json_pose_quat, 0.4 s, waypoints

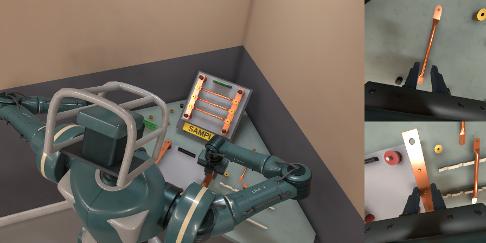R 364 -156 84, 1 0 -100, -1 -100 0, 25. L 319 366 49, 1 1 -100, 11 -99 -1, 26. Base. Camera -228 -315 1178, 56 28 -78, 47 -88 2
{"right": {"position": [0.364, -0.156, 0.084], "rotation": [0.000, 1.000, -0.004, 0.003], "gripper": 0.025}, "left": {"position": [0.319, 0.366, 0.049], "rotation": [0.004, -0.999, -0.054, -0.003], "gripper": 0.026}, "base": [0.000, 0.000, 0.000]}

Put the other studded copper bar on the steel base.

{"right": {"position": [0.371, -0.083, 0.082], "rotation": [-0.002, 1.000, -0.004, 0.003], "gripper": 0.000}}
